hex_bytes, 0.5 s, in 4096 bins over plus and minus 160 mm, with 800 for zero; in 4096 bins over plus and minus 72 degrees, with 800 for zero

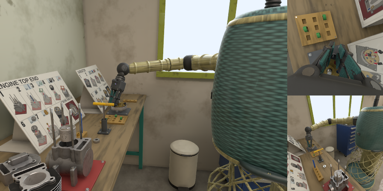R -191 343 1162, -25 90 -35, -81 0 59, 16. Base. Camera 422, 0 24 97, 100 -2 0

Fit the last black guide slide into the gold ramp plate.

7F27FD7D780B8567F7EB2800800800
